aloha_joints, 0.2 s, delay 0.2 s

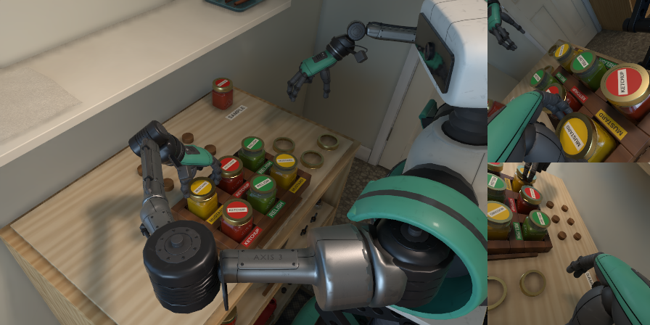R joints 112 89 -106 111 107 -55 -29, 464 -333 188, 0 1 -100, 71 71 1, 90, tips 14 -6 124, 24 99 125, 7 100 125, -10 40 66, -21 39 60. L joints 91 42 -91 81 122 -70 -74, 514 111 126, 0 -1 -100, 26 97 -1, 67, tips 16 -6 125, 24 -88 125, 6 -88 125, -10 -43 56, -22 -42 51. Torso joints 231. Base. Camera 76 574 812, 41 -60 -69, -81 -59 4
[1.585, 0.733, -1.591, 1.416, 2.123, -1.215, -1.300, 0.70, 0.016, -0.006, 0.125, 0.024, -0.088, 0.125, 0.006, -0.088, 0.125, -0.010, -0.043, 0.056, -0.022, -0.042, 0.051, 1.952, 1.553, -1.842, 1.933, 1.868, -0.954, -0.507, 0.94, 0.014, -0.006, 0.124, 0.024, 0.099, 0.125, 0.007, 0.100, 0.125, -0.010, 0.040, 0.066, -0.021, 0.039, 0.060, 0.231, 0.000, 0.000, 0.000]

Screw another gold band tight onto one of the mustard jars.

[1.584, 0.739, -1.591, 1.425, 2.116, -1.196, -1.264, 0.69, 0.016, -0.005, 0.125, 0.024, -0.089, 0.125, 0.006, -0.089, 0.125, -0.011, -0.043, 0.056, -0.021, -0.041, 0.051, 1.952, 1.552, -1.842, 1.932, 1.869, -0.954, -0.507, 0.95, 0.014, -0.006, 0.124, 0.024, 0.100, 0.125, 0.007, 0.100, 0.125, -0.010, 0.040, 0.065, -0.021, 0.039, 0.060, 0.231, 0.000, 0.000, 0.000]
